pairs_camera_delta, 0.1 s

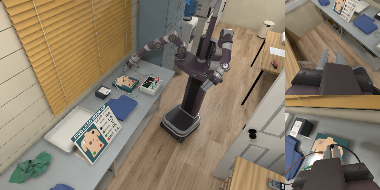R -206 -280 2168, -67 65 35, -6 -52 85, 11. L 478 -52 1496, -66 71 22, -26 -50 82, 28. Base. Camera 2253, 4 -71 -70

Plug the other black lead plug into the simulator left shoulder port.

R: position x=-2 y=+24 z=+13 rotation rx=+9.2 ry=-5.4 rz=-4.0 grip=-11 | L: position x=+0 y=+0 z=+0 rotation rx=+0.0 ry=-0.1 rz=+0.0 | base forward=+0 left=+0 turn_left=+0.0
